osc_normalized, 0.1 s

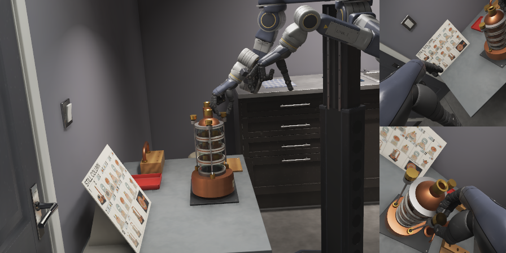R 404 -173 334, 0 1 -100, 81 -58 0, 21, tips 14 29 124, 24 64 125, 5 65 125, -10 43 56, -22 42 51. L 514 230 491, 0 0 -100, -64 77 0, 96, tips 15 12 123, 24 -106 124, 6 -106 125, -10 -41 66, -21 -39 60. Base. Camera 1533 1309 753, -53 -81 -24, -83 56 -8

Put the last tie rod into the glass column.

[0.000, 0.000, 0.000, 0.000, 0.000, 0.000, 0.50, 0.005, -0.008, 0.000, 0.000, 0.011, 0.001, 0.000, 0.000, 0.000, 0.000, 0.000, 0.000, 0.000, 0.000, 0.000, 0.000, 0.000, 0.000, 0.000, 0.000, 0.000, -1.00, 0.000, 0.000, 0.000, 0.000, 0.000, 0.000, 0.000, 0.000, 0.000, 0.000, 0.000, 0.000, 0.000, 0.000, 0.000, 0.000, 0.000, 0.000]
